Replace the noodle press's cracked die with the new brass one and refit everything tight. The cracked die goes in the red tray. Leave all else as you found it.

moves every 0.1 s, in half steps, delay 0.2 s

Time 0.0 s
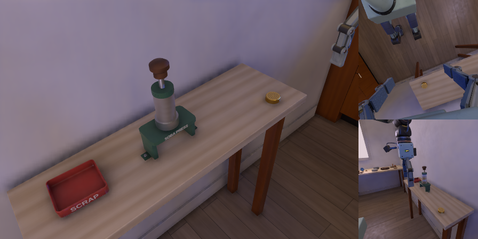C542 R592581383500600500413500451138e654508320

hold
B501501500
B503505500
B505510500
B508515500
B511519500
B514523500
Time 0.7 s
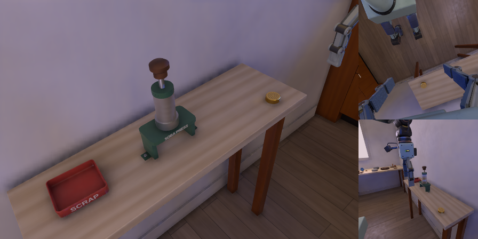C542 R589580383500600500413500451138e652508320

B515527500
B517530500
B519532500
B520534500
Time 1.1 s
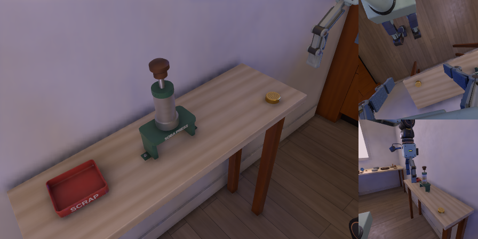C542 R578580383500600500413500451138e640508320

B521536500
B521537500
B521537500
B520535500
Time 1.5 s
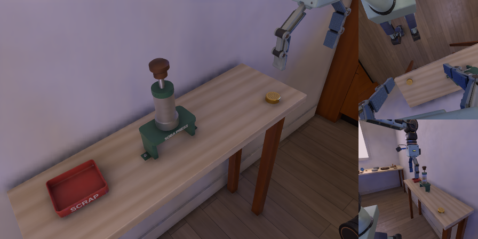C542 R560581383500600500413500451138e623508321

B520534500
B519533500
B518531500
B516528500
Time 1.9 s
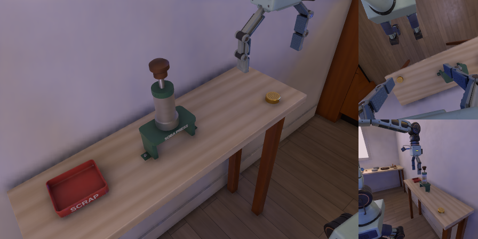C542 R542580383500600500413500451138e605508321

B514525500
B511520500
B509516500
B507512500
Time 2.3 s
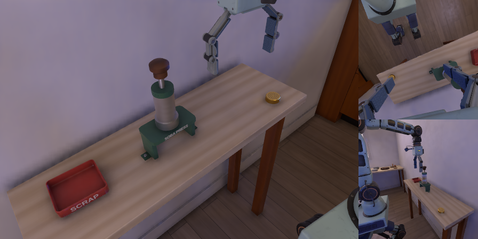C542 R527581383500600500413500451138e590508321

B504507500
hold
hold
hold
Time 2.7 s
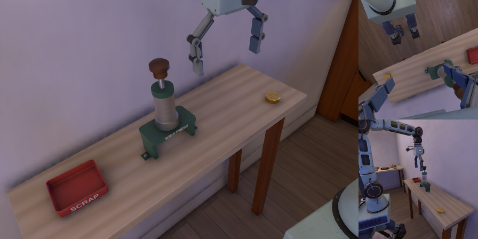C542 R521581383500600500413500451138e584508321

hold
R497490501500520500496
R493478501500542500488
R479470504500564500500
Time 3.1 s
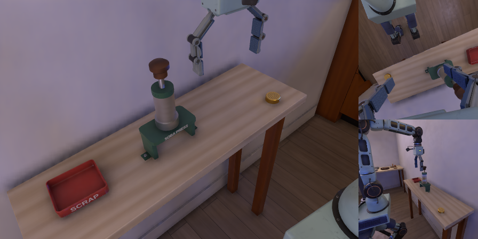C542 R521581383500600500413500451138e584508321

R464468508500584500486
R452472510500596500500
R448478510500600500488
R443484510500602500500
